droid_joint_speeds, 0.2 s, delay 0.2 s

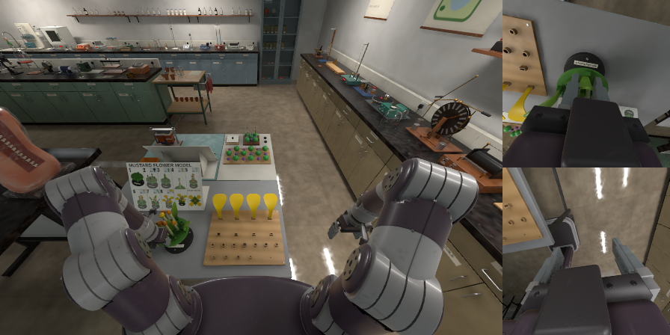R joints 36 7 41 105 0 27 -36, 315 -374 230, 0 0 -100, 0 -100 0, 94. L joints 41 24 40 105 43 8 97, 321 387 145, 12 -1 -99, 0 100 -1, 29. Torso joints 832. Base. Camera 23 0 900, 71 0 -70, 0 -100 0

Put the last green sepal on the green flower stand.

[0.00, 0.00, 0.00, 0.00, 0.00, 0.00, 0.00, 0.00, 0.01, 0.01, -0.01, -0.01, -0.01, 0.02, 0.00, 0.58, 0.000, 0.000, 0.000, 0.00]
